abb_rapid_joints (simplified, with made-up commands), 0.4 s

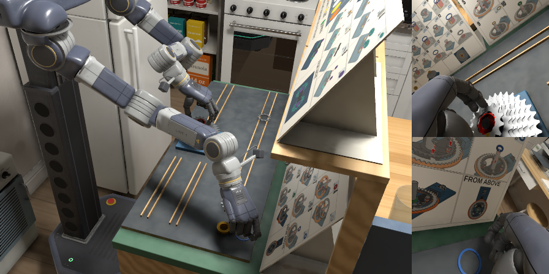R joints -12 54 49 50 -53 -58 26, 672 -342 34, 0 0 -100, 71 -70 0, 31, tips 16 15 108, 16 79 108, 6 44 74, -10 40 66, -21 39 60. L joints 13 48 -79 107 8 -106 77, 435 7 108, 5 3 -100, -99 -14 -5, 49, tips 15 -15 124, 24 -78 125, 6 -80 125, -10 -43 56, -22 -42 51. Torso joints 663. Base. Camera 780 -1077 899, -23 76 -61, 95 30 3
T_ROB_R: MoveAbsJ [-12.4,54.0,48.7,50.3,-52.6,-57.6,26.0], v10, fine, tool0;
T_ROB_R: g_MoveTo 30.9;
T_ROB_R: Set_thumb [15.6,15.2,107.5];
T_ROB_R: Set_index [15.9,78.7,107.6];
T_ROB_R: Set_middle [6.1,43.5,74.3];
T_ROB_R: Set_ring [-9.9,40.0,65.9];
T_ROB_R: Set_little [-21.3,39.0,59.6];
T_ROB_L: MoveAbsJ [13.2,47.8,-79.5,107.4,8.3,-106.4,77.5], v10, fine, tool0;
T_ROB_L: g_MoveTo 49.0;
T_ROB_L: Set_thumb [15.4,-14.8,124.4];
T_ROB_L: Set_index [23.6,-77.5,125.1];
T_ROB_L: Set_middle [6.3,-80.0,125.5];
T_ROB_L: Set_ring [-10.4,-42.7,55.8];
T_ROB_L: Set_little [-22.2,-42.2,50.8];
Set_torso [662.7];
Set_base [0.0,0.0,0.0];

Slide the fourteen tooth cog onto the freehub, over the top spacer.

T_ROB_R: g_MoveTo 31.0;
T_ROB_R: Set_thumb [15.6,15.1,107.6];
T_ROB_R: Set_index [15.9,78.8,107.6];
T_ROB_R: Set_middle [6.2,43.6,73.5];
T_ROB_R: Set_ring [-9.9,39.9,65.9];
T_ROB_R: Set_little [-20.7,39.3,59.6];
T_ROB_L: MoveAbsJ [12.8,47.4,-79.8,107.4,7.4,-106.9,78.3], v10, fine, tool0;
T_ROB_L: g_MoveTo 34.4;
T_ROB_L: Set_thumb [16.0,-26.9,122.5];
T_ROB_L: Set_index [23.2,-73.5,124.7];
T_ROB_L: Set_middle [6.2,-72.3,123.8];
T_ROB_L: Set_ring [-10.6,-42.9,55.6];
T_ROB_L: Set_little [-21.8,-42.2,50.7];
Set_base [0.1,0.0,0.0];
